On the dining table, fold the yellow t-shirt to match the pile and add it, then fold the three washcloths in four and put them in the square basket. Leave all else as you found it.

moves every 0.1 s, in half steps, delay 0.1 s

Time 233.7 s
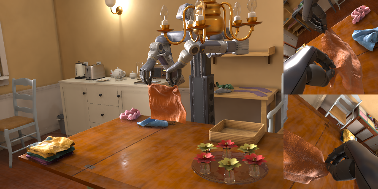C511 R505564690500600501437500422000t516549620i523559626m504556624r487552622l472553609e555571749 L541565661500600500589500455000t515451621i522440626m505443625r487448622l472446609e638518666

L502498502500500500500
R500498504
hold
hold
hold
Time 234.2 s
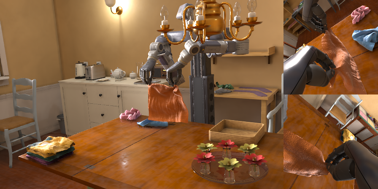C511 R506564690500600501437500422000t516549620i523559626m504556624r487552622l472553609e555571748 L542565661500600500589500455000t515451621i522440626m505443625r487448622l472446609e638518666

R500500504498500500500
hold
hold
hold
hold
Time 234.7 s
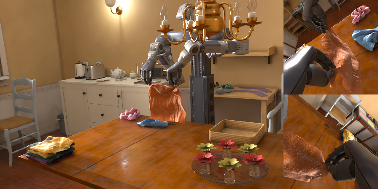C511 R506564690500600500437500422000t516549620i523559626m504556624r487552622l472553609e555571749 L542565661500600500589500455000t515451621i522440626m505443625r487448622l472446609e638518666

hold
hold
hold
hold
hold
